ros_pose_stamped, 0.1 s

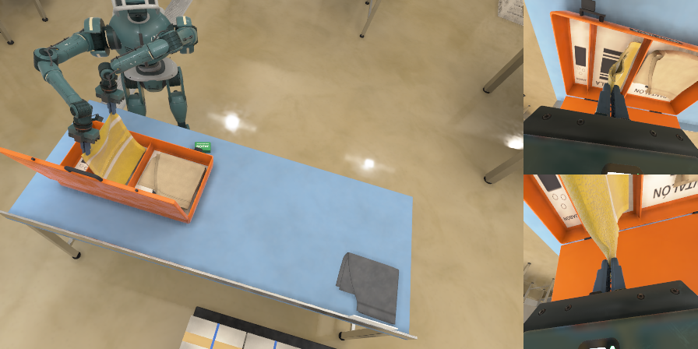R 641 -277 316, 34 -18 -92, 46 89 0, 4. L 428 -170 318, 22 -13 -97, 47 88 -1, 4. Base. Camera 1516 138 1599, -45 22 -87, 21 97 14
right_pose: {position: {x: 0.6412, y: -0.2772, z: 0.3160}, orientation: {x: 0.229, y: 0.953, z: -0.048, w: 0.192}}
right_gripper: {position: 0.0040}
left_pose: {position: {x: 0.4284, y: -0.1695, z: 0.3184}, orientation: {x: 0.238, y: 0.963, z: -0.036, w: 0.123}}
left_gripper: {position: 0.0040}
base: {forward: 0.0000, left: 0.0000, turn_left: 0.000}

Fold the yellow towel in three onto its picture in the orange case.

right_pose: {position: {x: 0.6362, y: -0.2881, z: 0.3114}, orientation: {x: 0.229, y: 0.954, z: -0.049, w: 0.188}}
right_gripper: {position: 0.0015}
left_pose: {position: {x: 0.4231, y: -0.1797, z: 0.3139}, orientation: {x: 0.233, y: 0.963, z: -0.036, w: 0.128}}
left_gripper: {position: 0.0007}
base: {forward: 0.0000, left: 0.0001, turn_left: 0.000}
